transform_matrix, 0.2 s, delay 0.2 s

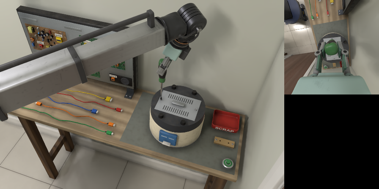R 712 -503 313, 3 32 -95, 100 -8 0, 32. Base. Camera -15 -709 986, 63 25 -73, 37 -93 0
matrix: 0.080 0.996 0.026 0.712 0.943 -0.084 0.323 -0.503 0.324 -0.001 -0.946 0.313; gripper: 0.032
base: 0.000 0.000 0.000

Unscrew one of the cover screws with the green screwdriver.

matrix: -0.368 0.921 -0.126 0.714 0.869 0.389 0.304 -0.504 0.329 0.003 -0.944 0.310; gripper: 0.000
